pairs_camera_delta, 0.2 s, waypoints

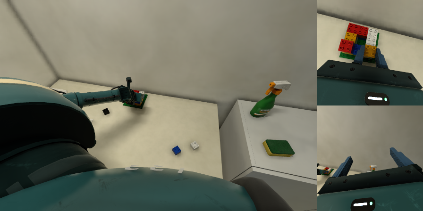R 431 -98 116, 10 -69 72, 95 -14 -28, 110. L -128 -48 845, 15 1 99, 97 17 -15, 31. Base. Head 33 48. Camera 1400, 0 -67 -74

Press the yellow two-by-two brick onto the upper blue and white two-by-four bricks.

L: position x=-10 y=+5 z=-4 rotation rx=+0.0 ry=+3.2 rz=+3.5 grip=-31 | head pan=+0.1 tilt=+0.0
